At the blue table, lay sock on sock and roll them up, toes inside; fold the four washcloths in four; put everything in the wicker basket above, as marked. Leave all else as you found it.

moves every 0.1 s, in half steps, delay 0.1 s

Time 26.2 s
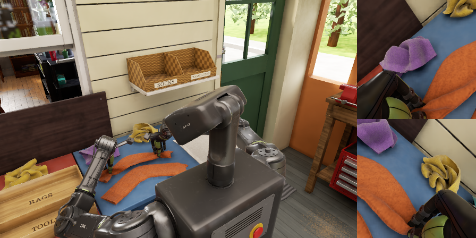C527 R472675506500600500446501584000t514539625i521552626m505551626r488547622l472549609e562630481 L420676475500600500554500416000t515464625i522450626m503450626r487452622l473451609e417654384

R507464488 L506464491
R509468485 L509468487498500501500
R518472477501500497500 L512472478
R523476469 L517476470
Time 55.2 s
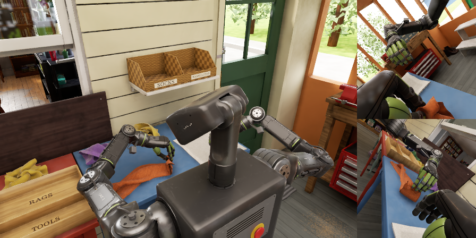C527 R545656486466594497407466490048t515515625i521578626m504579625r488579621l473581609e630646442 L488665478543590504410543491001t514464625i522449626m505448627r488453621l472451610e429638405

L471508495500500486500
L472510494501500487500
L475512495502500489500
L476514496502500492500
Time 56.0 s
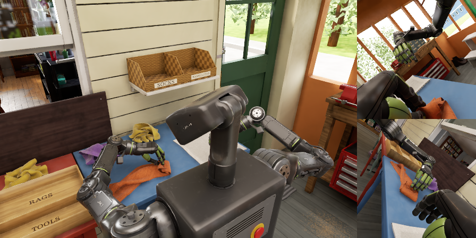C527 R545656486466594497407466490048t515515625i521578626m504579625r488579621l473581609e630646442 L478671478556583506418556491000t514464625i522448626m505448627r488453621l472451610e429644403

hold
hold
hold
hold
hold
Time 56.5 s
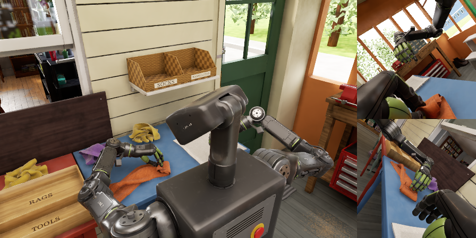C527 R545656486466594497407466490048t515515625i521578626m504579625r488579621l473581609e630646442 L477672478557582506418557491000t514464625i522448626m505448627r488453621l472451610e430645403

hold
Rt504502500i500504500
Rt529517498i501519498m500512502r500505501l500501500
Rt549539486i503543489m500538500r499520501l497507498
Rt546558468i505551478m500559487r497542494l493520493
Rt517565456i504538478m500555477r495553480l490530486
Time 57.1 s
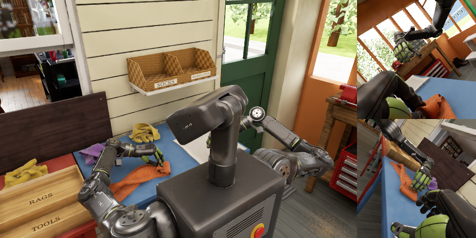C527 R545656486466594497407466490053t557542618i523612620m504607628r487594623l471586608e630646442 L477672478557582506418557491000t514464625i522448626m505448627r488453621l472451610e430645403

Rt488552463i502521484m501533479r496540477l491530481
Rt484530478i501510490m501514488r498520484l495517487
Rm500505494r499508492l498508493
Rt496502499l499505495
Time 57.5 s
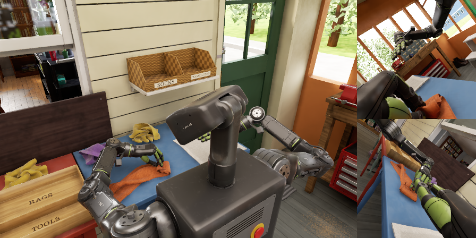C527 R545656486466594497407466490029t558603574i526642598m505652604r482643600l461619590e630646442 L477672478557582506418557491000t514464625i522448626m505448627r488453621l472451610e430645403

Rm500501499
hold
hold
hold
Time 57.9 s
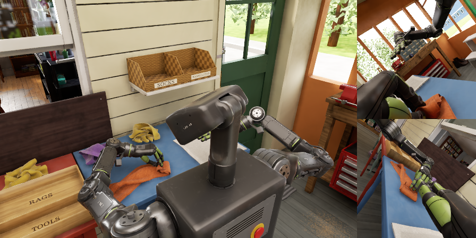C527 R545656486466594497407466490030t555604574i527643596m504654602r482645598l460623586e630646442 L477672478557582506418557491000t514464625i522448626m505448627r488453621l472451610e430645403

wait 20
Lt504473489i497514494m500508495r499497501l499496500
L499498498t502491496i499499499m499496498r500493500l499490501
Lt501507500i500492499m499491498r500483501l499483501
Lt502512500i501486500m500486499l500484500
Lt501513500i501484499m500488499r500492499l501491499
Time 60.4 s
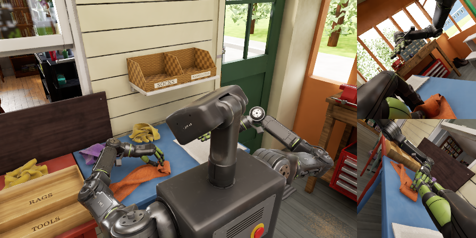C527 R545656486466594497407466490030t555604574i527643596m504654602r482645598l460623586e630646442 L477673478557582506418557491005t514463624i521444626m504443625r487444622l471441611e430645403

Lt500506500i500492500m500494500r500494499l501495499
hold
Lt500499500i500502500
L498498497t500499500
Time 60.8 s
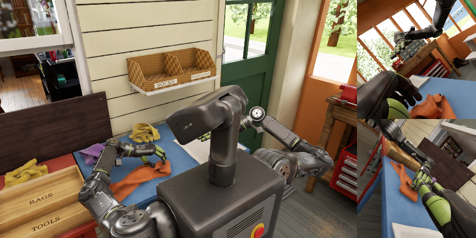C527 R545656486466594497407466490030t555604574i527643596m504654602r482645598l460623586e630646442 L477672478557582506418557491028t515475624i521432626m504432625r487432621l472430610e430645403

hold
L496496498
hold
L499496498502500499500
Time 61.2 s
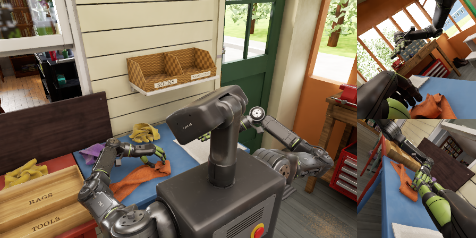C527 R545656486466594497407466490030t555604574i527643596m504654602r482645598l460623586e630646442 L476672478557582506418557491026t515474624i521433625m504432625r487432621l472430609e430645403

hold
hold
L498498497
Lt500504500i500496500m500496500r500496500l501496500
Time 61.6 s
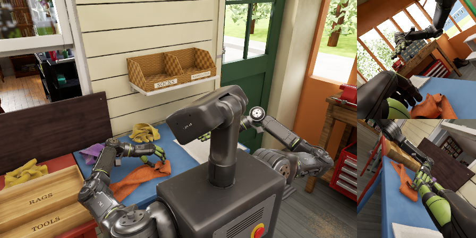C527 R545656486466594497407466490030t555604574i527643596m504654602r482645598l460623586e630646442 L476672478557582506419558492026t515474624i521433625m504432625r487432621l472430609e430645403

L498492497499500503500t500509500i500491500m500491500r500491500l501491500
L496484498498500508500
L495474496498500515500r500496500e485468502
L495468496498500523500
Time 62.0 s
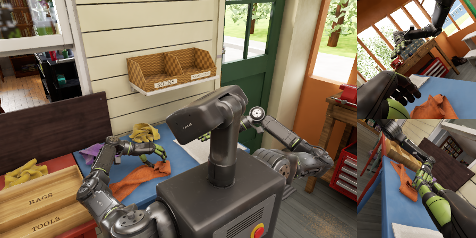C527 R545656486466594497407466490030t555604574i527643596m504654602r482645598l460623586e630646442 L476670478554584505416554491042t515482624i521424625m504424625r487423621l473422610e429644403

L499470498498500527500
L506474498498500530500
L513478499498500530500
L516480499498500530500
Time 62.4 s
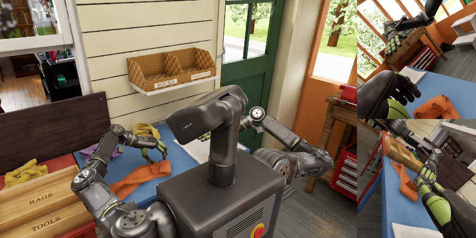C527 R545656486466594497407466490030t555604574i527643596m504654602r482645598l460623586e630646442 L475665478535594504407535490044t515483624i521424625m504423625r487423621l473421610e426635404

L521484499497500528500
L526488500497500528500
L524492501498500523500
L519494500500500514500
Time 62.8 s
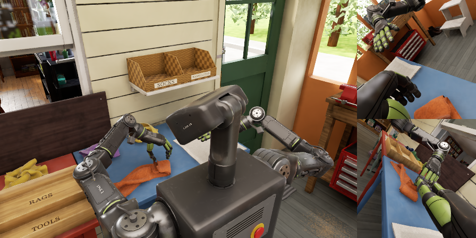C527 R545656486466594497407466490030t555604574i527643596m504654602r482645598l460623586e630645442 L480663478512599501401512490044t515483624i521424625m504423625r487423621l473421610e429626408

L508498497500500507500
hold
hold
hold
L507500500500500504500
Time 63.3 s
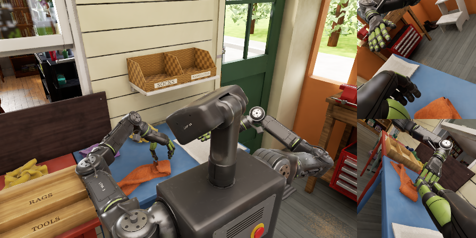C527 R545656486466594497407466490030t555604574i527643596m504654602r482645598l460623586e630645442 L481663478509600501401509490044t515483624i521424625m504423625r487423621l473421610e430625408

L514506500500500512500
L522514500498500520500
L524522501497500525500e530476521
L522526500498500527500
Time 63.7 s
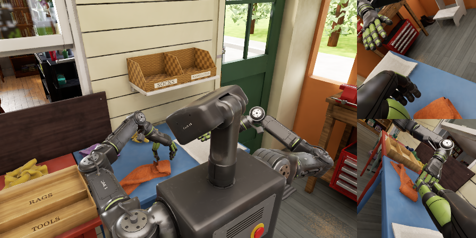C527 R545656486466594497407466490030t555604574i527643596m504654602r482645598l460623586e630646442 L484666479498600500401498490044t515483624i521424625m504423625r487423621l473421610e434621411

L514526500497498525500
L507528500499500517500
L501532497499500510500
L498528497500500504500
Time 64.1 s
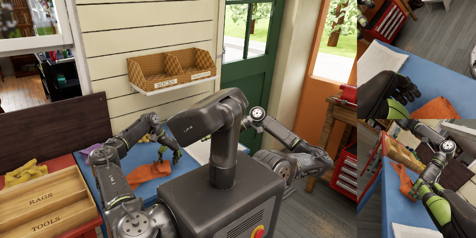C527 R545656486466594497407466490030t555604574i527643596m504654602r482645598l460623586e630646443 L486671479482598498402482490044t515483624i521424625m504423625r487423621l473421610e438620414

L501518497501500502500
L501508497501500502500
hold
hold
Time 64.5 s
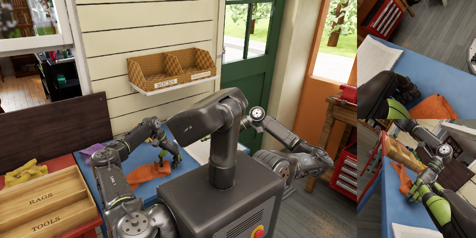C527 R545656486466594497407466490030t555604574i527643596m504654602r482645598l460623586e630646443 L486676479479598498403479490044t515483624i521424625m504423625r487423621l473421610e439622414

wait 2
Lt500495500i500505500m500505500r500505500l500503500
hold
Lt500495500i500505500m500505500r500505500l500503500
Lt500496500i500505500m500505500r500505500l500503500
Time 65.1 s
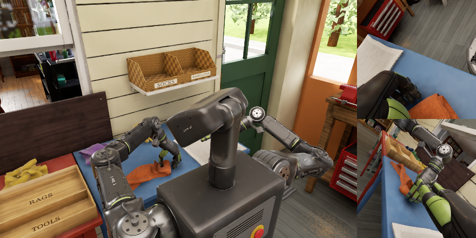C527 R545656486466594497407466490030t555604574i527643596m504654602r482645598l460623586e630646443 L486676479479598498403479490037t515479624i521428625m504427625r487427621l473424610e439622414

Lt500496500i500505500m500505500r500505500l500503500
Lt500496500i500505500m500505500r500505500l500504500
Lt500496500i500505500m500505500r500505500l500504500
Lt500496500i500505500m500505500r500505500l500504500
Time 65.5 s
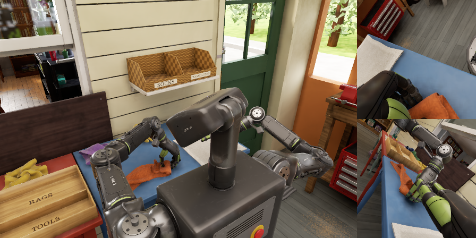C527 R545656486466594497407466490030t555604574i527643596m504654602r482645598l460623586e630646443 L486676479479598498403479490026t515475624i521434625m504433625r487433621l473427610e439622414

Lt500496500i500505500m500505500r500505500l500505500
Lt500496500i500506500m500505500r500505500l500505500
Lt500496500i500506500m500505500r500505500l500505500
Lt500495500i500506500m500505500r500505500l500506500
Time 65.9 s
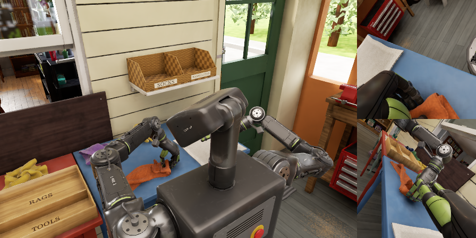C527 R545656486466594497407466490030t555604574i527643596m504654602r482645598l460623586e630646443 L486676479480598498403479490015t515470624i521440626m504440625r487440622l473434610e439622414

Lt500495500i500506500m500505500r500505500l500506500
Lt500495500i500506500m500505500r500505500l500506500
Lt500495500i500507499m500506500r500505500l500506500
Lt499494500i500507498m500506500r500505500l500506500
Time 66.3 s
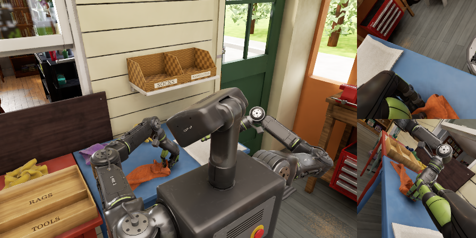C527 R545656486466594497407466490030t555604574i527643596m504654602r482645598l460623586e630646443 L486676479480598498403479490005t516465625i521446626m504446626r487446622l472441610e439622414

Lt499493499m500506499r500505500l500506500
Lt500495499i499503499m500502499r500504500l500506499
Lt501483494i498509496m501505497
Lt503472489i498515494m501508496
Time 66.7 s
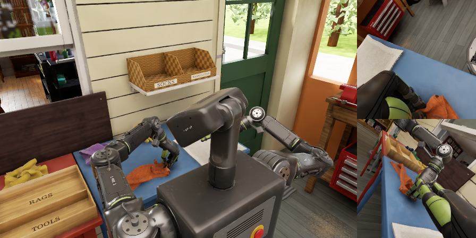C527 R545656486466594497407466490030t555604574i527643596m504654602r482645598l460623586e630646443 L486676479480598498403479490000t515465626i522449626m504450626r487452622l472449609e439622414

Lt504465483i498520491m501510495
hold
hold
hold
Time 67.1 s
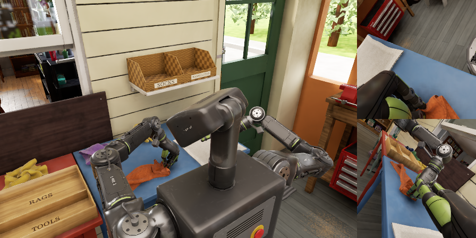C527 R545656486466594497407466490030t555604574i527643596m504654602r482645598l460623586e630646443 L486676479479598498403479490000t514462625i521450626m504451626r487453622l472451609e439622414

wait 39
L499494498501500497500
L496490498500500493500
L493484497500500488500
L492480495502500485500
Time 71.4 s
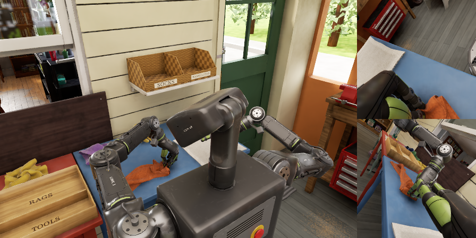C527 R545656486466594497407466490030t555604574i527643596m504654602r482645598l460623586e630646443 L486674479484599498402484490000t514462625i521450626m504451626r487453622l472451609e438623413

L491474496503500479500
L486472497501500476500
L483472496501500476500
L482472495502500477500
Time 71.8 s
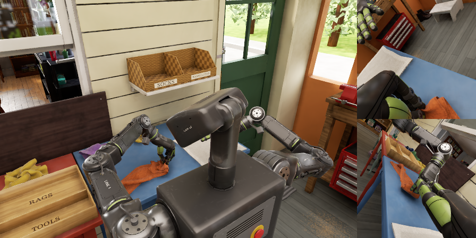C527 R545656486466594497407466490030t555604574i527643596m504654602r482645598l460623586e630646443 L484669479501600500401501490000t514462625i521450626m504450626r487453622l472451609e433625410

L481472496502500477500
L478474495502500477500
L475478495503500479500
L473484496503498479500
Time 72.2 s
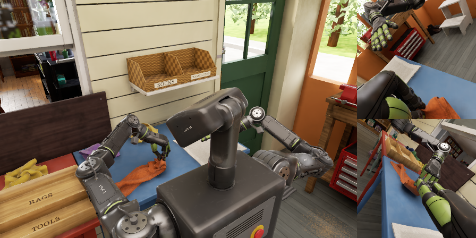C527 R545656486466594497407466490030t555604574i527643596m504654602r482645598l460623586e630646443 L480664479516599501402516490000t514462625i521450626m504450626r487453622l472451609e430627408

L472488497503498479500
L472488497502498480500
L472490497501496483500
L475492497503496486500
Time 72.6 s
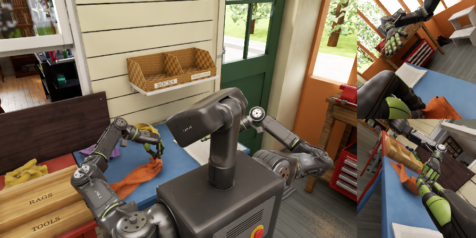C527 R545656486466594497407466490030t555604574i527643596m504654602r482645598l460623586e630646443 L475661479531595503406531488000t514462625i521450626m504450626r487453622l472451609e426631405

L482496495501498490500
L488498496500500493500
L494498499501500497500
L499498498
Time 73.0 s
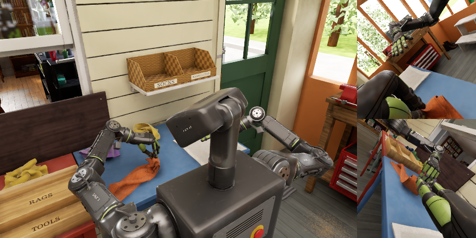C527 R545656486466594497407466490030t555604574i527643596m504654602r482645598l460623586e630646443 L472661478537593505408538487000t514462625i521450626m504450626r487453622l472451609e425633403

hold
hold
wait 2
L495498496502498499500e492494495
L492498495501498497500
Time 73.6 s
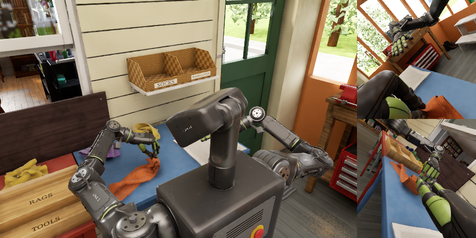C527 R545656486466594497407466490030t555604574i527643596m504654602r482645598l460623586e630646443 L472661478537593505408537487000t514462625i521450626m504450626r487453622l472451609e425633403

L487496494501496497500
L484498494501494494500
L476498492503492493500
L473498491502492492500
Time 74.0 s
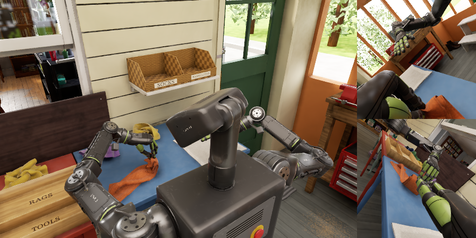C527 R545656486466594497407466490030t555604574i527643596m504654602r482645598l460623586e630646443 L469661478539592507410540485000t514462625i521450626m504450626r487453622l472451609e422634401

L469498489502490492500
L471500488502490492500
L470500486502490492500
L470500486502488492500
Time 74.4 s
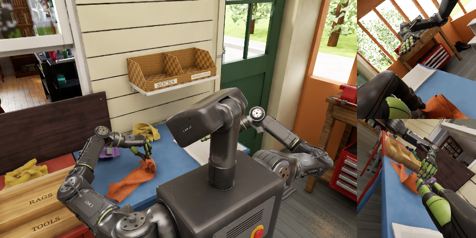C527 R545656486466594497407466490030t555604574i527643596m504654602r482645598l460623586e630646443 L463661476544589511413545479000t514462625i521450626m504450626r487453622l472451609e418637396

L471502485505486492500
L471508485505488492500
L473512484502488492500
L476512485502486492500
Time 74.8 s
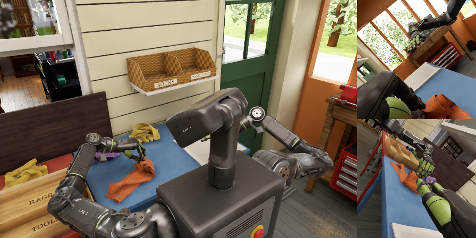C527 R545656486466594497407466490030t555604574i527643596m504654602r482645598l460623586e630646443 L456662473548586518419551471000t514462625i521450626m504450626r487453622l472451609e412642387

L476514485503488493500
L478514483503490493500e485512469
L481516486503490493500
L483518485502490496500
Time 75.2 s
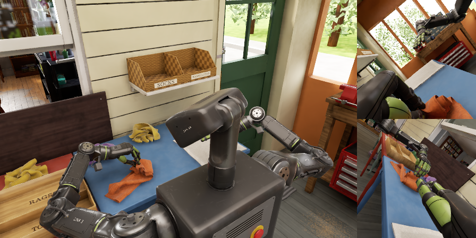C527 R545656486466594497407466490030t555604574i527643596m504654602r482645598l460623586e630646443 L452665471551583523424556466000t513462625i521450626m504450626r487453622l472451609e410645381

L489518486501492497500
L491514489502494496500
L492510491502496499500
L496506493502496499500
